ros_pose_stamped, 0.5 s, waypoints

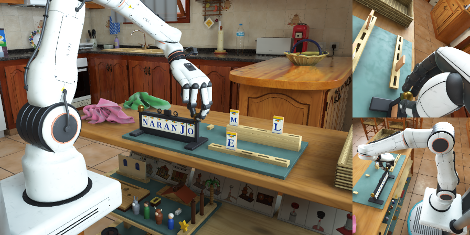R 543 -137 131, 2 0 -100, -33 -95 0, 16, tips 23 46 176, 34 83 178, 9 84 178, -14 61 79, -31 60 72. Camera -350 -651 425, 79 54 -29, 56 -83 -1
pose: {position: {x: 0.5429, y: -0.1369, z: 0.1307}, orientation: {x: -0.986, y: 0.165, z: -0.010, w: 0.001}}
gripper: {position: 0.0155}
thumb: {thumb_x: 0.0232, thumb_y: 0.0464, thumb_z: 0.1763}
index: {index_x: 0.0338, index_y: 0.0828, index_z: 0.1782}
middle: {middle_x: 0.0094, middle_y: 0.0837, middle_z: 0.1777}
ring: {ring_x: -0.0140, ring_y: 0.0609, ring_z: 0.0792}
little: {little_x: -0.0314, little_y: 0.0599, little_z: 0.0718}

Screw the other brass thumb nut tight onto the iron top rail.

pose: {position: {x: 0.5434, y: -0.1351, z: 0.1287}, orientation: {x: -0.764, y: 0.645, z: -0.004, w: 0.003}}
gripper: {position: 0.0004}
thumb: {thumb_x: 0.0234, thumb_y: 0.0584, thumb_z: 0.1733}
index: {index_x: 0.0329, index_y: 0.0768, index_z: 0.1765}
middle: {middle_x: 0.0090, middle_y: 0.0778, middle_z: 0.1754}
ring: {ring_x: -0.0143, ring_y: 0.0605, ring_z: 0.0797}
little: {little_x: -0.0309, little_y: 0.0599, little_z: 0.0718}
